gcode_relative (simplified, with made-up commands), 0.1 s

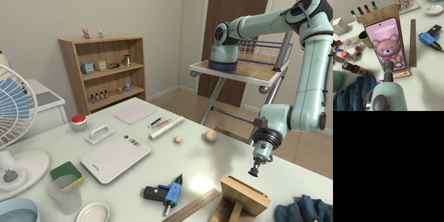R 886 321 118, 87 3 -49, 1 -100 -4, 40. Camera 1268 334 471, -68 -56 -48, -64 77 2

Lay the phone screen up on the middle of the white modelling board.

G91 G1 X2.9 Y-0.3 Z-1.3
